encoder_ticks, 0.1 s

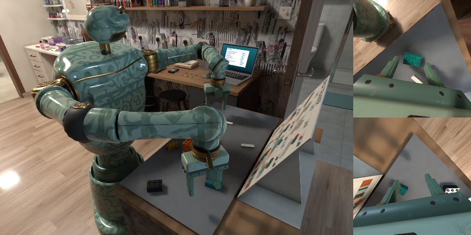R joints 112 17 -99 54 -116 109 39, 660 -161 73, -1 -1 -100, -61 -79 1, 66. L joints 108 66 -91 118 129 -112 39, 461 304 52, -1 0 -100, 76 65 -1, 66. Torso joints 208. Base. Camera 856 -522 544, -52 68 -51, 81 59 -5
3321,2246,926,2667,733,3289,2491,66,3273,2794,1013,3389,3515,777,2494,66,208,0,0,2048

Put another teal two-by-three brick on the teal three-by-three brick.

3321,2246,926,2669,733,3289,2492,66,3241,2795,1011,3391,3474,807,2485,67,208,0,0,2048
